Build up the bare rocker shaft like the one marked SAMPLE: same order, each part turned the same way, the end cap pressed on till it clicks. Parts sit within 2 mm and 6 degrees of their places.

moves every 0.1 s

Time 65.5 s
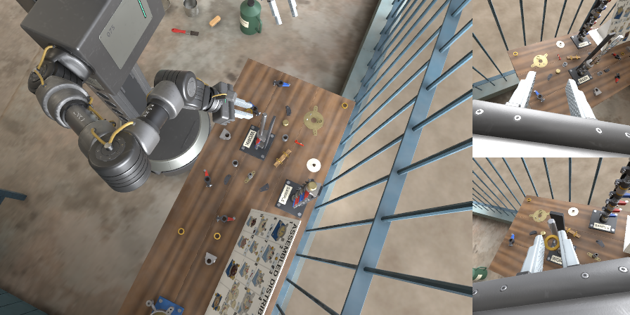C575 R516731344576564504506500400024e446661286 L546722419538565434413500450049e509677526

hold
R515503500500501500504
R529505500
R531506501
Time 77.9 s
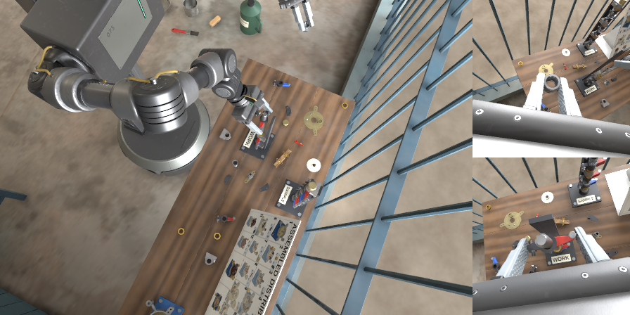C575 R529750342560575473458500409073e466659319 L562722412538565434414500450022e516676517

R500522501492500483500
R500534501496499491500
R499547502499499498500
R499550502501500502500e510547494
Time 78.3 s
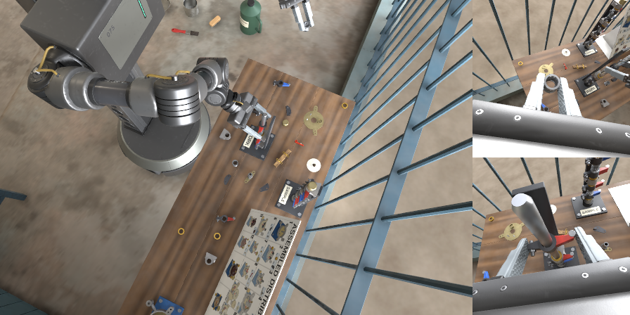C575 R530764342572562468459501409072e473673325 L562722412539565434414500450022e516676516

R499547501501500503500e507547491
R499536501e503538491
R499524501e501528493
R499513501e500516496
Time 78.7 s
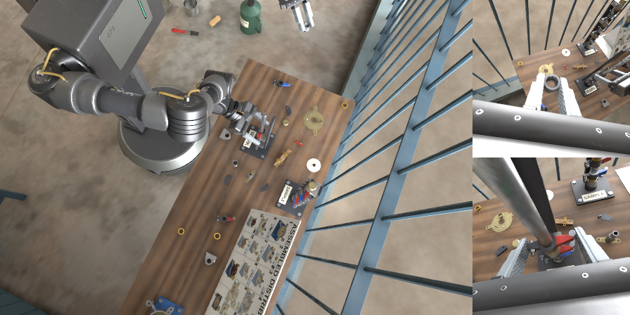C575 R530779342570564469459501409072e474689322 L562722412538565434414500450022e516677517

Re500506499
R499501501500500501500
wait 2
R500499500500500500500
hold
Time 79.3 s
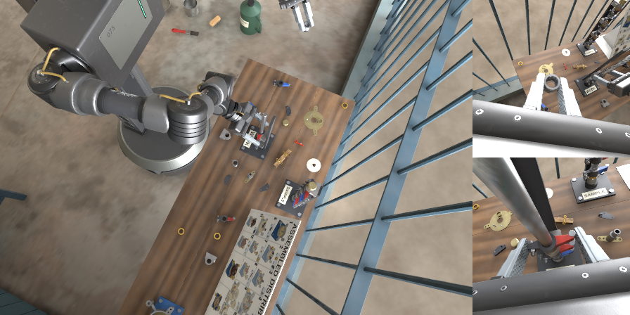C575 R530781342570564469459501409072e474691321 L562723412538565434414500450022e516677517

hold
hold
R500500500500500500510 L490501487
R498499501500500500508 L479503472500499500500
R490492505 L469506458500497500500
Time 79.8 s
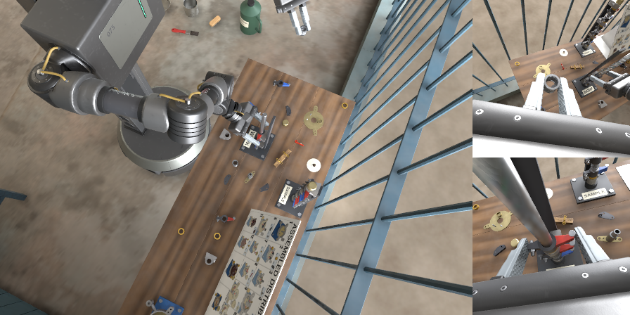C575 R529780342570564469459501409075e474690321 L558723406539565434414500449022e518675512

R482484509 L462506449500497500500e518483451
R478477509500499500500e501478511 L458507446500497500500e518481438
R478472505500498500500e499465513 L458507445500496500500e515481430
R482461494499494501500e489454494 L459507445500496500500e509479423
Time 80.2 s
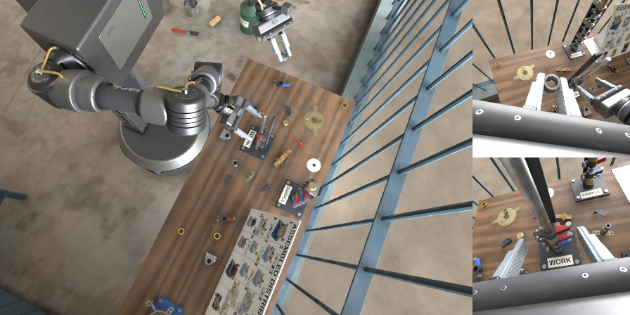C575 R521771346571564470461501408080e474681325 L542726384542565436417500445022e526668487

R485451484499490501500e477450467 L460507446500497499500e501478419
R486445478500488501500e464456444 L461507448500497499500e493481420
R485445475500487500500e453465432 L462507451500497500500e487485423
R483448473500487500500 L470505461500497500500e485489438
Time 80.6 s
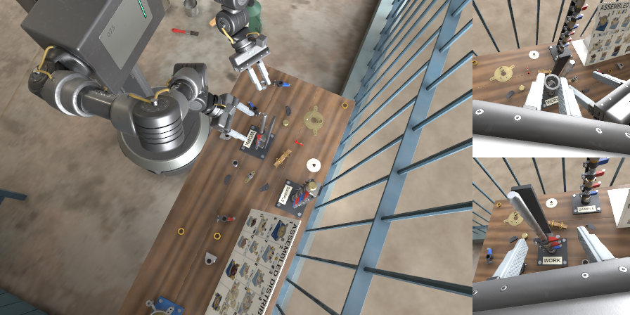C575 R515749338574565482476500403080e461663305 L525730361545564438419500441022e524660453

R482452471500487500500 L480502473e487493458
R480458468500486500500 L490501487
R478464465500486500500 L497500497
R476470460500487500500
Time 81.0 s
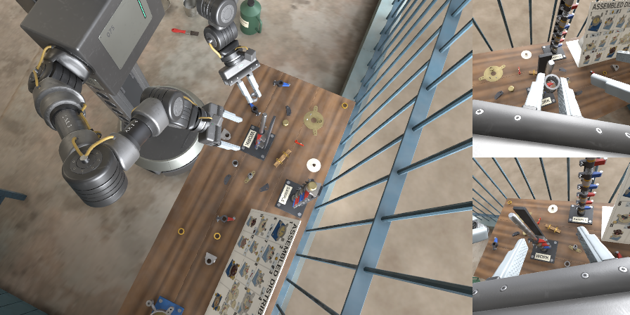C575 R507731324576565496495500400080e431659275 L520730354546564439420500440022e520659442

R474476456500487500500
R473483455501487500500
R473487456501488500500e424527475
R478492465500491500500
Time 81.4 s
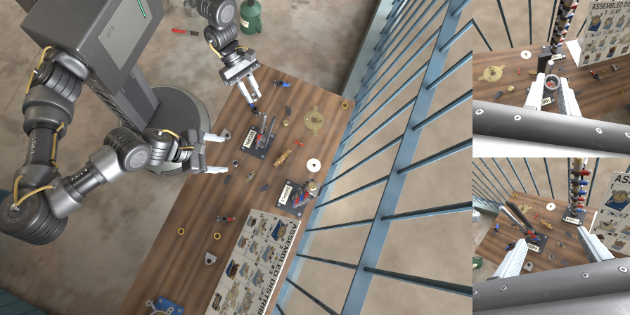C575 R495723305576565510513500401080e396671258 L520730354546564439420500440022e521659442

R484496476500493500500
R492499487
hold
hold
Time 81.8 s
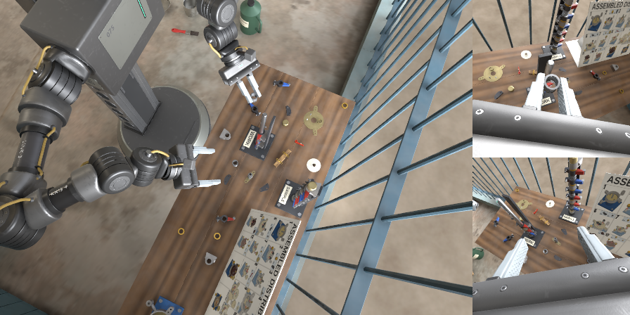C575 R491722298575565515520500402080e386675256 L520730354546564439420500440022e521659442

hold
L509503488500499500504
L519506476
L522507473
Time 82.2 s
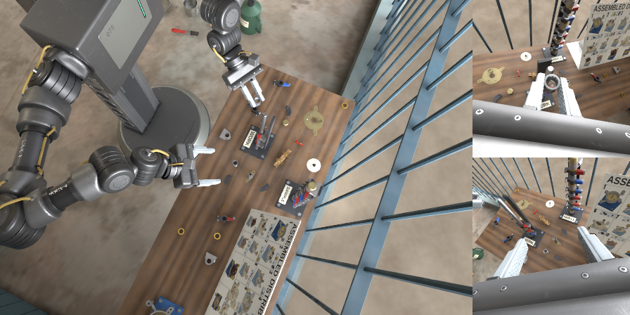C575 R491722298575565515519500402080e386675256 L524732349547564440421500439022e521662439

L519507478499500501500
L511507488
L503507497
L499511501
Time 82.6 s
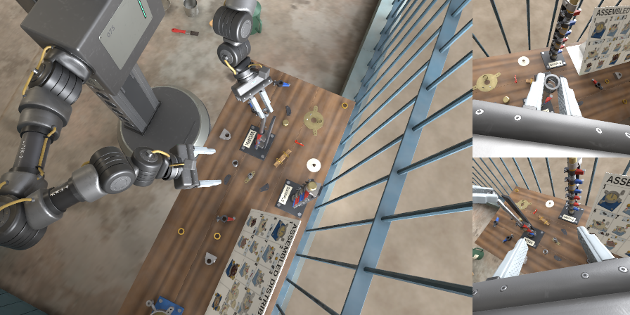C575 R491722298575565515519500402080e386675256 L529735343546564439421499439022e523667438

L500515500
L500519499
L500523500e502513495
L500532501
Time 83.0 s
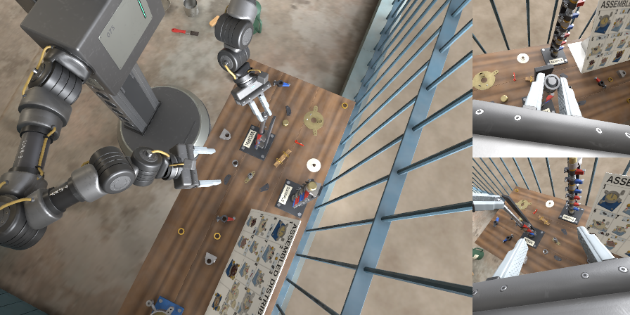C575 R491723298575565515519500402080e386675256 L529743343546564439421499439022e524672436

L500542501
L500549500
L500551500
L499546500e503534496
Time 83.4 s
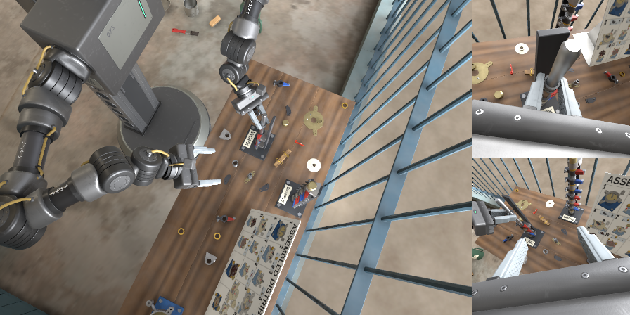C575 R491722298575565515519500402080e386675256 L529763343546564439421499439022e526688435

L499538501e501525497
L499525501e501517498
L499516501500500500500e500513500
L500507500
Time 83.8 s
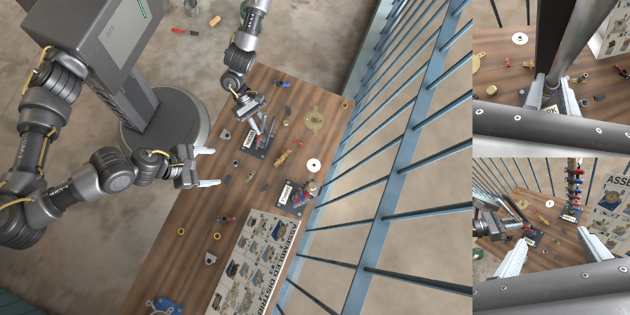C575 R491723298575565515519500402080e386675256 L529775343546564439421500439022e526696434

hold
hold
hold
L500501500500500500510
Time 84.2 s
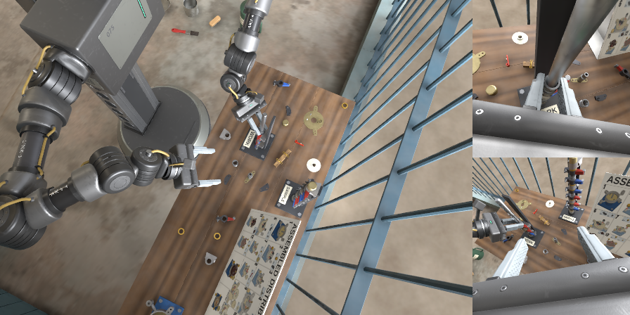C575 R491722298575565515519500402080e386675256 L529775343547564439421500439022e526697434

L500501500500500500508
hold
hold
L498496503
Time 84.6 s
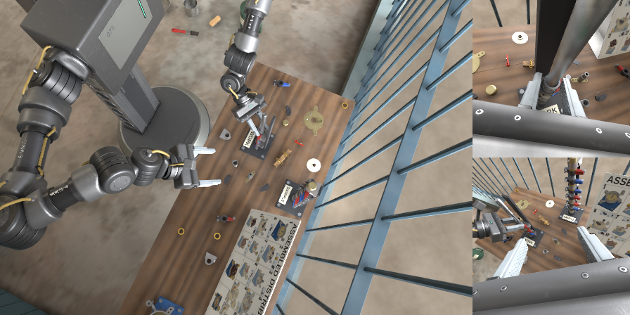C575 R491722298575565515519500402080e386675256 L529776343547564439421500439030e526697434

L493489510
L489483516
L487480519500501500500
L490483520501504501540
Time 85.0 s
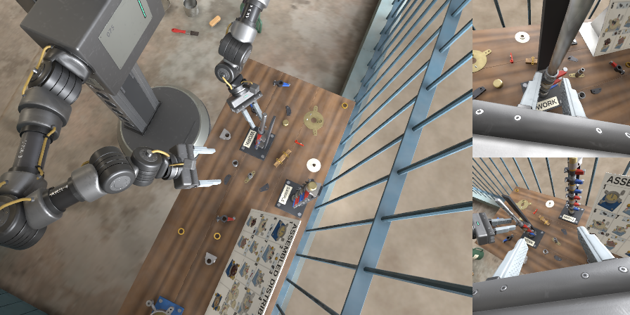C575 R491722298575565515520500402080e386675256 L524769350546564438420500440030e527692437

L499493524503511502540
L509502530504520502540
L517510542505530502540
L521514552506536502540
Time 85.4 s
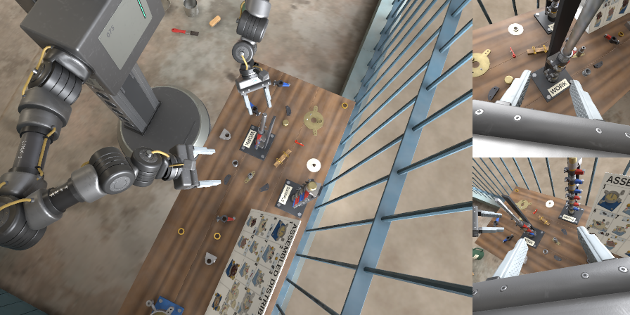C575 R491722298575565515520500402080e386675256 L528770365522570432405500469070e532692461

L522515557506539502500e499499570
L522515557506540501500e496493548
L522517557507540500500e496498530
L523517555507538499500e498500513
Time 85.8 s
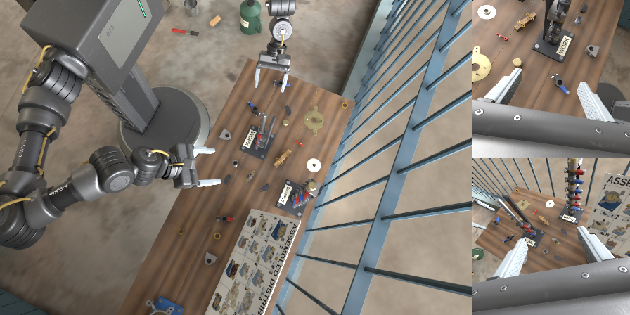C575 R491722298575565515519500402080e386675256 L537777389484577438403500526089e531691483

L522518555507536498500e500501501
L520515549505532497500e501503493
L515512538504526498500e503501487
L510508525503517499500e503499487
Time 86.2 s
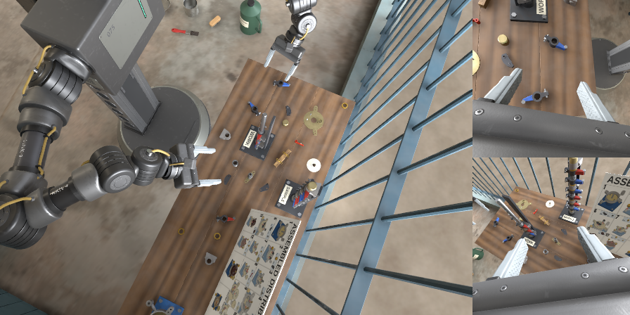C575 R491722298575565515519500402080e386675256 L544783408463581455422500563089e531692482

L505503512502509499500
hold
hold
hold
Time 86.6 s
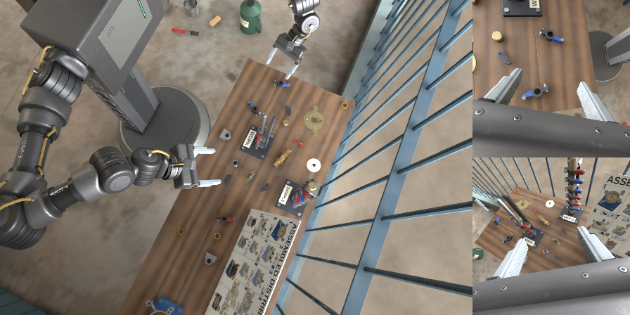C575 R491722298575565515519500402080e386675256 L545783409461582457426500567089e531691479

B499500498
B493500487
B484500470
L497498498 B475501455
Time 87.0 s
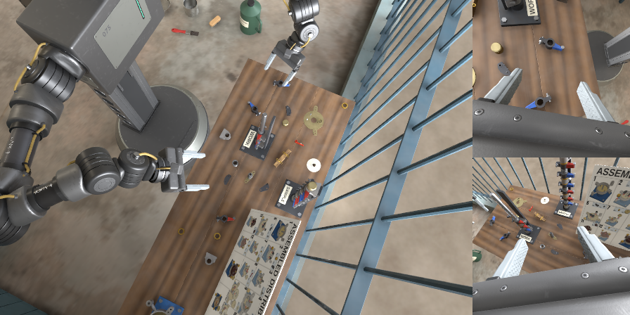C575 R480723294575565510512500401080e375675258 L541784400458582460431499572089e532691474

R493498499 B470501448
B469501448
B471501452
B477500461
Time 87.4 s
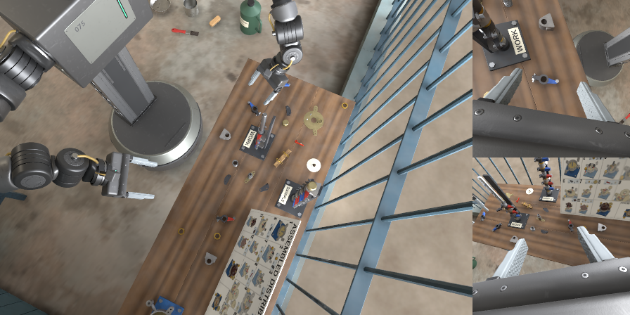C575 R445722288576564497496500400080e337675270 L524783383453582468444500583089e528691455

B486500477
R504501500
L503502500
hold
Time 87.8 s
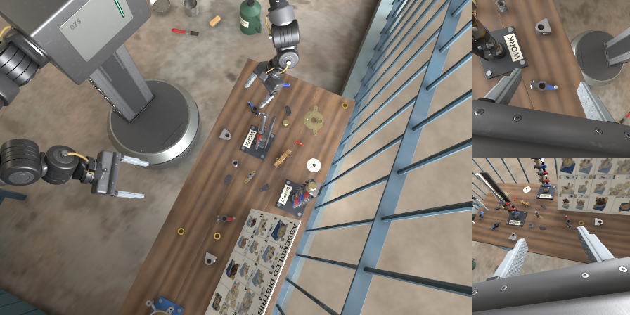C575 R442723288576565496494500400080e329675274 L522784382452582469445500584089e526691453

L501500501
hold
hold
hold
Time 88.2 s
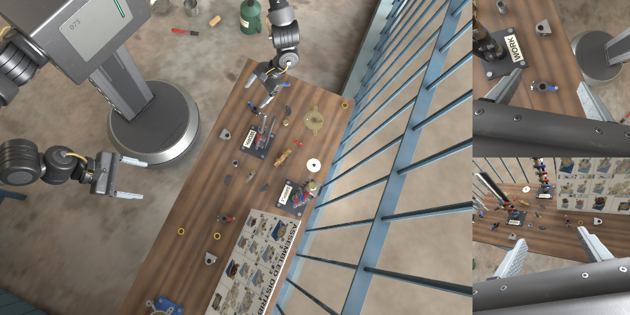C575 R441722288576565495493500400080e329675274 L522783381452582469446500584089e527691452

hold
hold
hold
R507512494500501500461 L499510500
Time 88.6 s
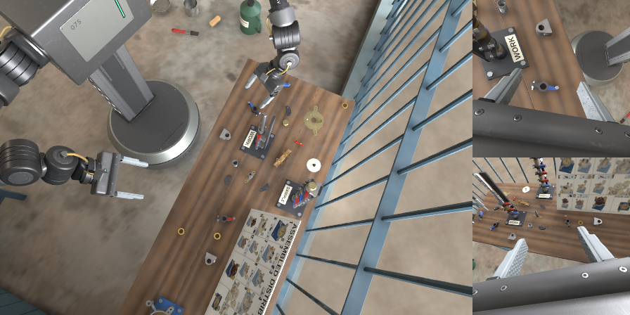C575 R441723287576565495493500400080e328675274 L522784381452582469446500584089e527691452

R516527487500502500500 L499522500
R525542481500503500500 L501532499
R531549477500504500500 L502535499
R532553475500505500500e534522492 L500531499
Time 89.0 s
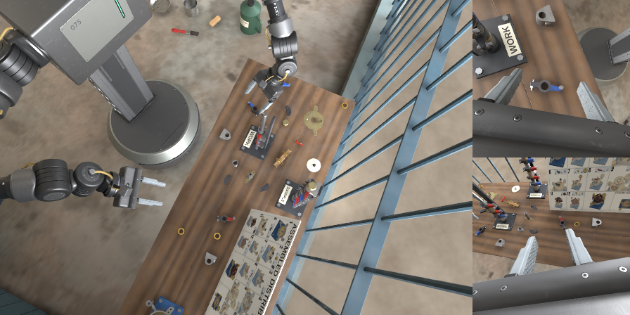C575 R453741279575565491488500401041e338682271 L522797381451582469446499584089e526699449

R532553475500505499500e536522494 L499522500
R531552476499504499500 L499510500
R531553476499504499500 L500503501
R532554475500505499500
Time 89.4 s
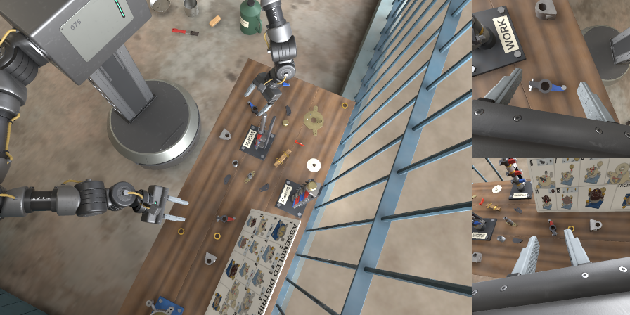C575 R466764269575565487482500402041e354692269 L522801381452582469446500584089e526703447

R532553475500505500500
R532553475499504500500
R532552475499504499500
R530550477500504499500e543535514
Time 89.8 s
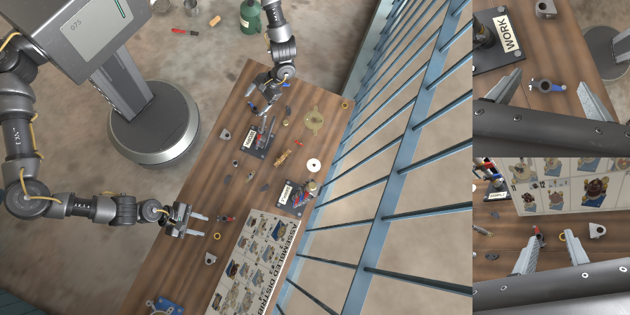C575 R480786258574565482476500403041e371708272 L522801381452582469446500584089e526703447

R528547479500504500500
R523536483499504500500
R516526488
R508512494
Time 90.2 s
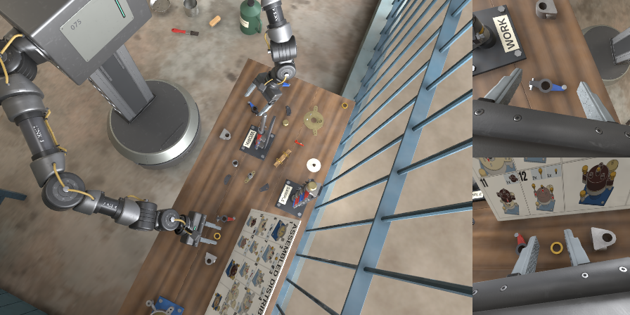C575 R489801252573565479473500404041e386720279 L522801381452582469446500584089e526703447

R502503498500501499500
hold
hold
R500511500 L500512500
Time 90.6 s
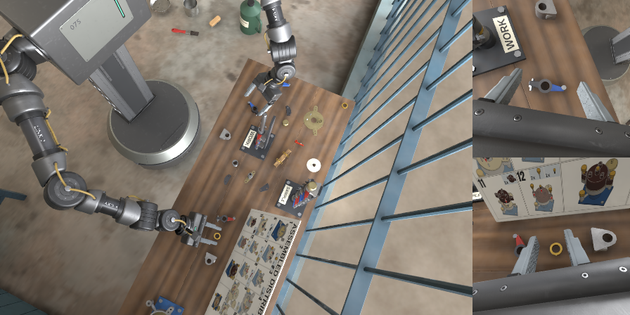C575 R489801251574564479472500404041e387721280 L522801381452582469446500584089e526703447

R500522499 L501523501
R500526500 L500525501
R501520500 L501520500
R500513500 L500514500
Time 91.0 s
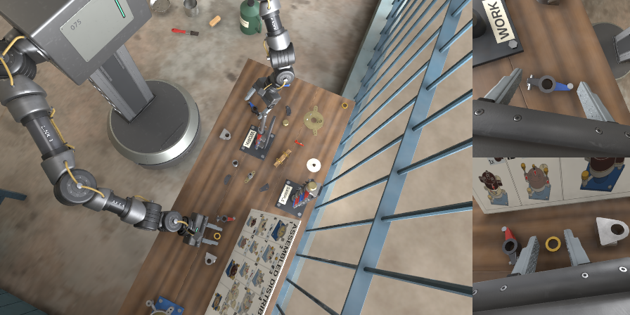C575 R489811251573564479472500404041e390728284 L522811381452582469446499584089e525710444

R500506500499500500460 L499507500499500499460
R500503500 L499502500499500499460
R501501500 L499501500500500500460
L499500500500500500460
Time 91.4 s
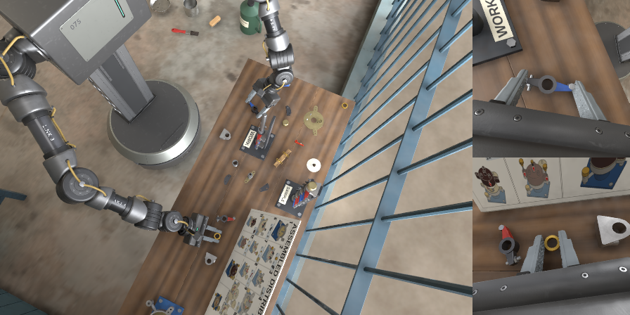C575 R489812251574564478472500404024e391730285 L522812381452582469446500584072e524712444

L499500499500500500490
L500500500500500500490
L500500500500500500490
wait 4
R499485500 L499486500
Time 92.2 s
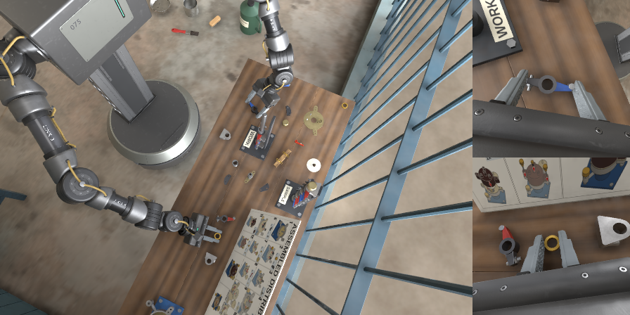C575 R489812251573564478472500404024e391730285 L522812381452582469446500584072e524712444

R498468501 L498471500500497500500
R492454505500499500500 L491459500500489500500
R484448511500497500500 L482453502500480500500
R478442516501496500500 L476448502500470500500
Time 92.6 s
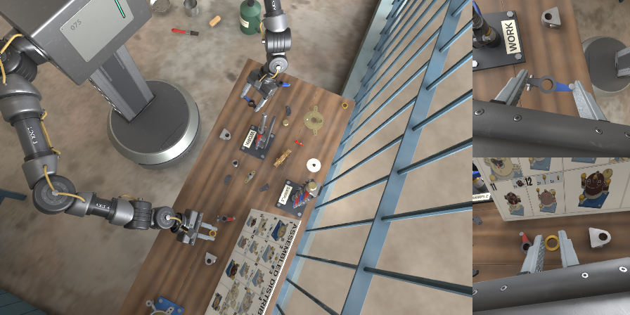C575 R485792254574564480474499403024e382716277 L517795381461582459429501570072e527701457

R475439519501495500500e462452482 L472447500500463501500
R474438520500495500500 L474447495499460501500
R473439520500495500500 L479448491499459501500
R473440519501494501500 L486450486500458501500e499472494
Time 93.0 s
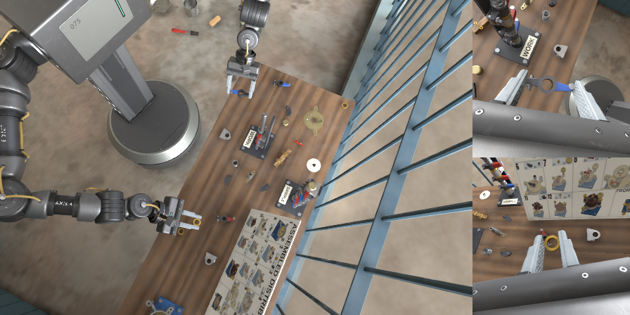C575 R473766263575564485481499402024e365698270 L507772379490582443402500517072e527693474

R474440518501494501500 L491452481501459501500e498460467
R474440518501495500500 L497454475501460500500e494451446
R474441519501495500500 L503455472500460500500e484444431
R474443519500495501500 L510456467500459500500
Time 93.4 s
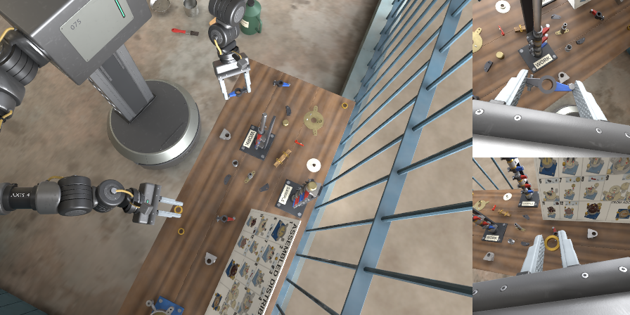C575 R462740271576564491488500401024e350684270 L507752368523582447409499459072e525674455

R476445518500495501500 L515457463501458499500
R481455514 L518458460501459499500
R486468510501497500500e485483505 L518462462501463500500e453462436
R493482505 L515469469501470500500e456469450
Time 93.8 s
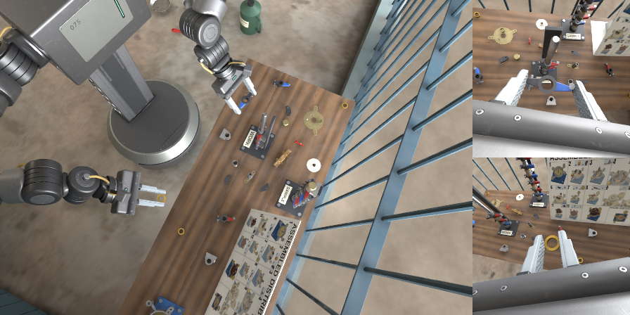C575 R454723276577564495493500400024e340675272 L514735352547582468445500417072e508654426

L511478478500478499500e465481464
L506488489500487499500
L503496496500495500500
R501499502
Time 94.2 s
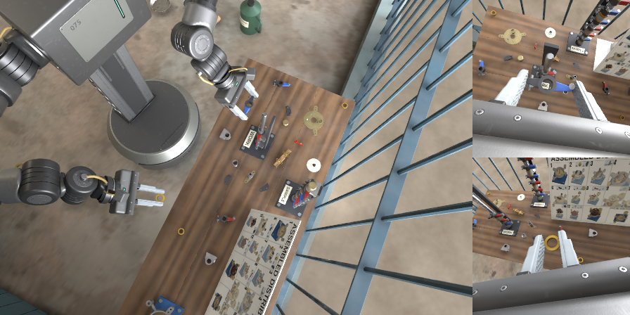C575 R454723276577564495493501400024e339674272 L517731347552582476459500409072e499649416

hold
hold
hold
R499500499
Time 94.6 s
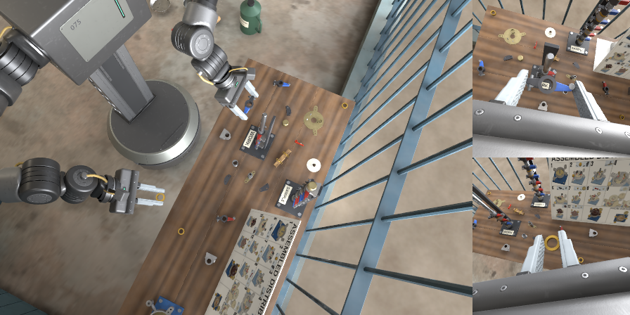C575 R454723276577564495493500400024e339674273 L517731348552582476458500409072e499649416

hold
L500499501
hold
hold
hold
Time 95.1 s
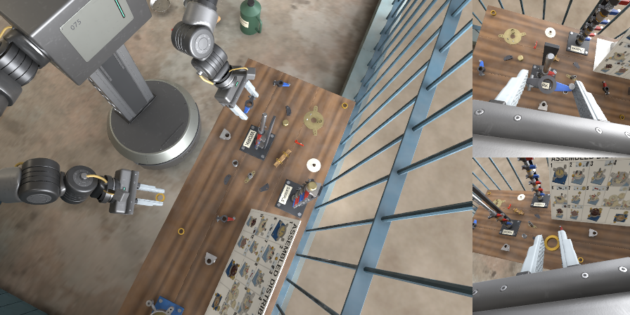C575 R454723276576564495493501400024e339674273 L517731348552582476458500409072e499649416

L514503494500500500507
L528505488
L531506487
L526506490
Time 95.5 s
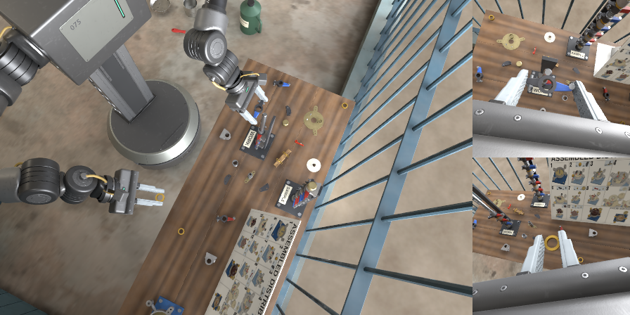C575 R454723276576564495493500400024e339674273 L526733344552582477458500409072e501653415

L514506494
L504507498
L499511500
L499516500499500499500
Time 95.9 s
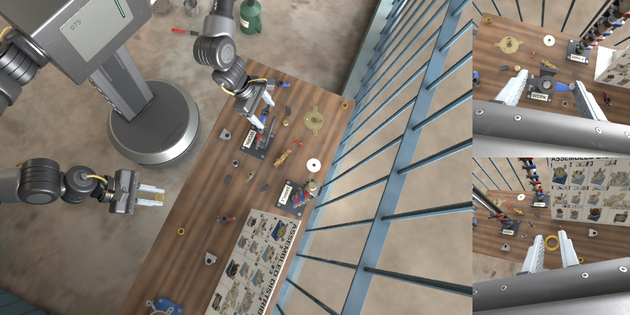C575 R454723276577564495493500400024e339674273 L529737342552582476458500409072e502657414

L500521500498500495500
L501522500496500491500
L500524501493500485500e496513486
L500526501491500482500e493519480
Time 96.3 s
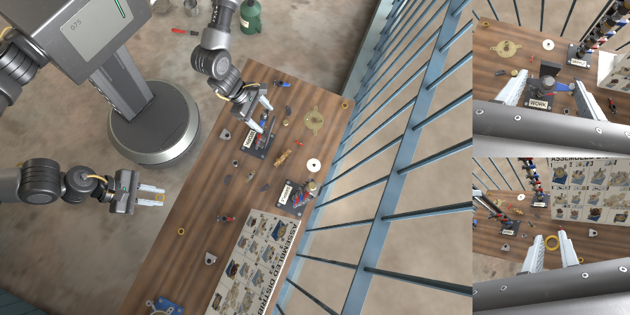C575 R454723276576564495493500400024e339674273 L529746342562573472459500409072e502662410

L500533500493500486500
L499539500497500493500
L499540501499500499500
L499538501500500502500
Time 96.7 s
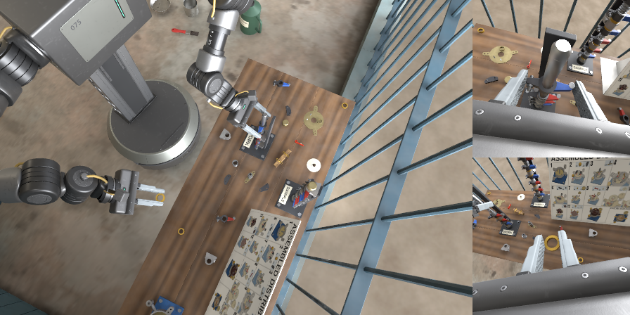C575 R454723276576564495493501400024e339674272 L529762342571563468459500409072e502675403

L499528501501500502500e507526500
L499518501e507521502
L499508501
hold
